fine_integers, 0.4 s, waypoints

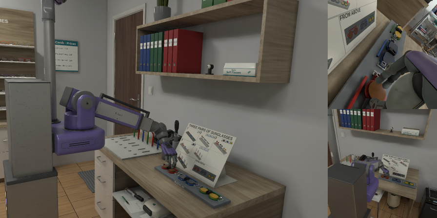R 571 -74 57, 3 -2 -100, -5 -100 2, 26, tips 15 27 122, 24 68 123, 6 68 123, -8 32 79, -18 32 70. Base. Camera -307 -1211 618, 57 81 -15, 82 -57 4
57149,-7352,5655,31194,-817,492,2583,1494,2713,12229,2358,6786,12320,580,6807,12296,-842,3168,7853,-1795,3212,7026,0,0,0

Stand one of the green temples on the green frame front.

57211,-7318,6891,31072,-811,552,2624,1468,2698,12171,2357,6762,12294,575,6741,12292,-916,3078,7784,-1751,3249,7061,5,-22,1
